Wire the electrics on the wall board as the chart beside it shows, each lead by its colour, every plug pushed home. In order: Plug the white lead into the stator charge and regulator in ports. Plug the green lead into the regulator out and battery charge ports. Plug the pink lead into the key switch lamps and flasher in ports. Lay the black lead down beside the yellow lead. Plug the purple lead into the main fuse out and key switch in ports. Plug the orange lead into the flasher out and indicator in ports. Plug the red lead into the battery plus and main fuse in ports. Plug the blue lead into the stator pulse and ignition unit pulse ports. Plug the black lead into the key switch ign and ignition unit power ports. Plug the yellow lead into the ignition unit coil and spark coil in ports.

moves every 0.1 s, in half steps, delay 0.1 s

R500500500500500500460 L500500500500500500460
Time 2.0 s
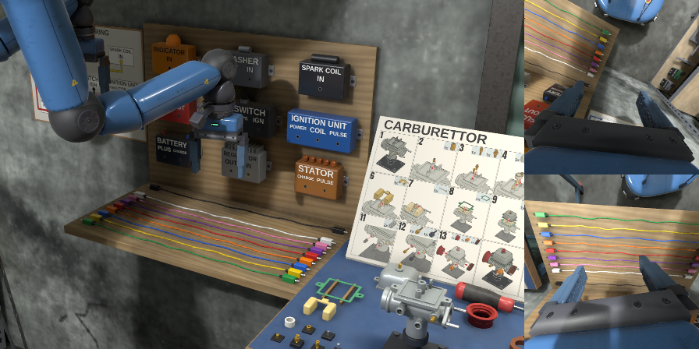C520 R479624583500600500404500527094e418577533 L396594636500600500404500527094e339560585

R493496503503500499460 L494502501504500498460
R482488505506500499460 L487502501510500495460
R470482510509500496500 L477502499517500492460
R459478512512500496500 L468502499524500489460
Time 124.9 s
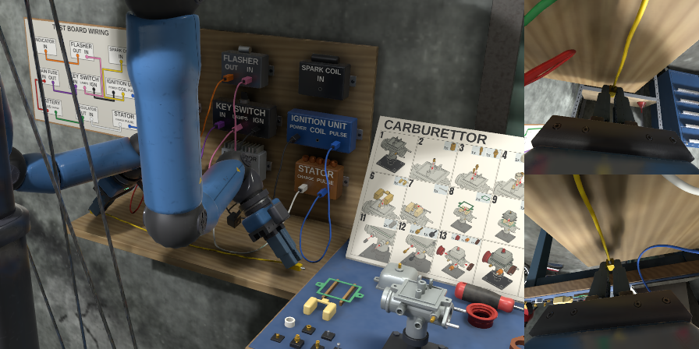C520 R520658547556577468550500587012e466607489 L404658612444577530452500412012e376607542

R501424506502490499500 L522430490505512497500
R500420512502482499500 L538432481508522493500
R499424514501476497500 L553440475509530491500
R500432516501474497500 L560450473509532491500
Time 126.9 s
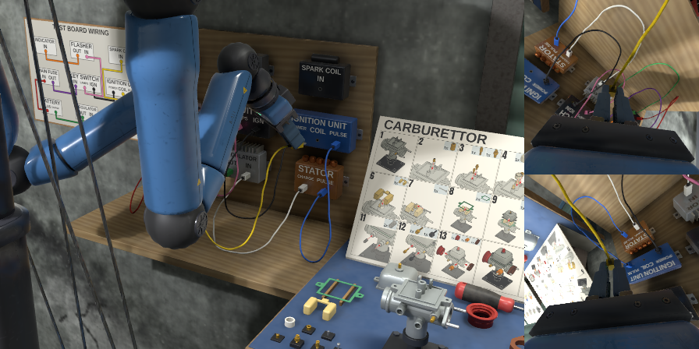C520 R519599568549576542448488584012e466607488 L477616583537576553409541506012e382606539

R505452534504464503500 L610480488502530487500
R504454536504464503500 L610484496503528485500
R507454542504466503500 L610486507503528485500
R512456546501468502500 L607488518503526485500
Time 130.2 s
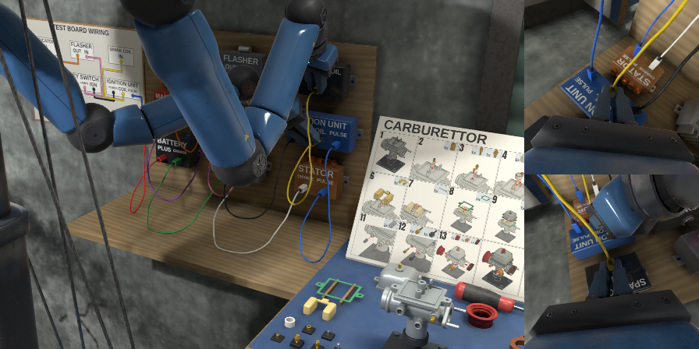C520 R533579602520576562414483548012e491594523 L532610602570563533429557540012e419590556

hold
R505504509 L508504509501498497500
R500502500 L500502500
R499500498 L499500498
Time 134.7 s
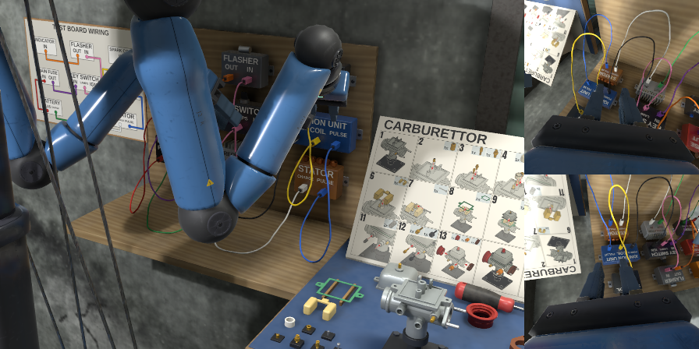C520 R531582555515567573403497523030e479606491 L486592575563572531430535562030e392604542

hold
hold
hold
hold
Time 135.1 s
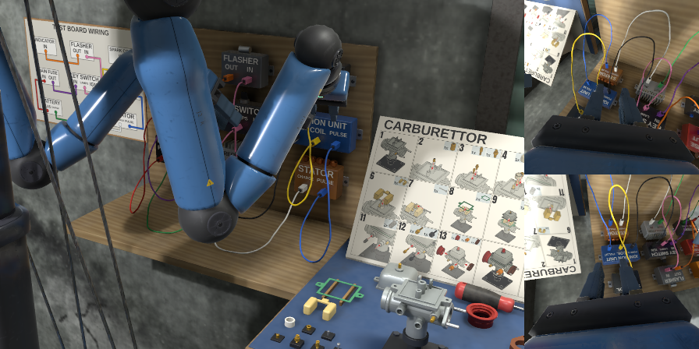C520 R531582555515567573403497523030e479606491 L486592575563572531430535562030e392604542

hold
hold
hold
hold
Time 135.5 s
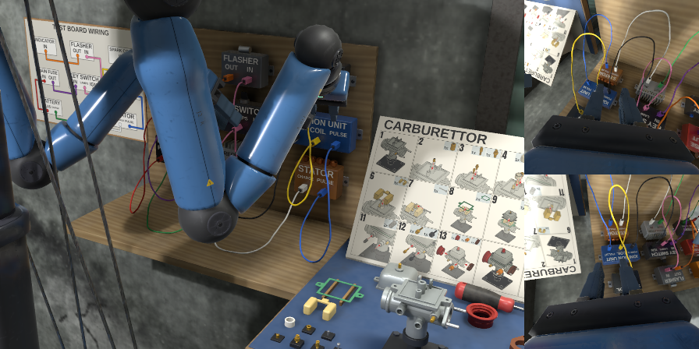C520 R531582555515567573403497523030e479606491 L486592575563572531430535562030e392604542

done
